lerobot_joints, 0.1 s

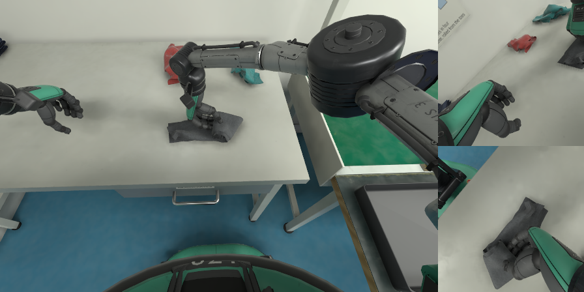R joints 90 -2 -113 52 95 -75 -33, 516 -15 820, -2 -71 -70, 2 70 -71, 19, tips 15 31 124, 21 66 126, 4 64 125, -13 60 122, -27 62 109. L joints 94 89 -103 115 68 -42 25, 468 362 905, 0 0 -100, -98 18 0, 36, tips 15 -21 124, 21 -72 125, 4 -73 125, -12 -73 122, -28 -75 109. Torso joints 267. Base. Head -3 52. Camera 117 -4 1307, 54 -3 -84, -5 -100 1
{"right_j1.pos": 90.3, "right_j2.pos": -2.4, "right_j3.pos": -113.4, "right_j4.pos": 52.3, "right_j5.pos": 95.3, "right_j6.pos": -75.2, "right_j7.pos": -33.2, "right_grip.pos": 20, "right_thumb_x.pos": 15.4, "right_thumb_y.pos": 30.6, "right_thumb_z.pos": 124.0, "right_index_x.pos": 21.0, "right_index_y.pos": 65.6, "right_index_z.pos": 125.6, "right_middle_x.pos": 4.2, "right_middle_y.pos": 64.3, "right_middle_z.pos": 125.3, "right_ring_x.pos": -12.6, "right_ring_y.pos": 59.9, "right_ring_z.pos": 121.9, "right_little_x.pos": -27.2, "right_little_y.pos": 62.2, "right_little_z.pos": 108.9, "left_j1.pos": 94.0, "left_j2.pos": 89.5, "left_j3.pos": -103.2, "left_j4.pos": 115.5, "left_j5.pos": 68.5, "left_j6.pos": -41.6, "left_j7.pos": 24.5, "left_grip.pos": 38, "left_thumb_x.pos": 14.9, "left_thumb_y.pos": -21.2, "left_thumb_z.pos": 124.3, "left_index_x.pos": 20.9, "left_index_y.pos": -72.3, "left_index_z.pos": 125.4, "left_middle_x.pos": 4.2, "left_middle_y.pos": -72.7, "left_middle_z.pos": 125.0, "left_ring_x.pos": -12.2, "left_ring_y.pos": -72.9, "left_ring_z.pos": 121.7, "left_little_x.pos": -27.7, "left_little_y.pos": -74.9, "left_little_z.pos": 108.9, "t1.pos": 267.1, "forward.pos": 0.0, "left.pos": 0.0, "turn_left.pos": 0.0, "pan.pos": -2.9, "tilt.pos": 51.6}

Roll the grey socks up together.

{"right_j1.pos": 88.1, "right_j2.pos": -2.9, "right_j3.pos": -108.0, "right_j4.pos": 51.4, "right_j5.pos": 91.5, "right_j6.pos": -76.7, "right_j7.pos": -32.4, "right_grip.pos": 21, "right_thumb_x.pos": 15.5, "right_thumb_y.pos": 30.4, "right_thumb_z.pos": 124.1, "right_index_x.pos": 21.0, "right_index_y.pos": 65.5, "right_index_z.pos": 125.6, "right_middle_x.pos": 4.2, "right_middle_y.pos": 64.0, "right_middle_z.pos": 125.3, "right_ring_x.pos": -12.6, "right_ring_y.pos": 60.4, "right_ring_z.pos": 121.9, "right_little_x.pos": -27.2, "right_little_y.pos": 61.4, "right_little_z.pos": 108.9, "left_j1.pos": 94.0, "left_j2.pos": 89.5, "left_j3.pos": -103.2, "left_j4.pos": 115.6, "left_j5.pos": 68.4, "left_j6.pos": -41.6, "left_j7.pos": 24.6, "left_grip.pos": 38, "left_thumb_x.pos": 15.2, "left_thumb_y.pos": -20.6, "left_thumb_z.pos": 124.6, "left_index_x.pos": 20.5, "left_index_y.pos": -72.7, "left_index_z.pos": 125.4, "left_middle_x.pos": 4.4, "left_middle_y.pos": -72.1, "left_middle_z.pos": 125.0, "left_ring_x.pos": -12.0, "left_ring_y.pos": -72.7, "left_ring_z.pos": 121.7, "left_little_x.pos": -27.7, "left_little_y.pos": -75.0, "left_little_z.pos": 108.9, "t1.pos": 267.2, "forward.pos": 0.0, "left.pos": 0.1, "turn_left.pos": 0.0, "pan.pos": -3.0, "tilt.pos": 51.6}
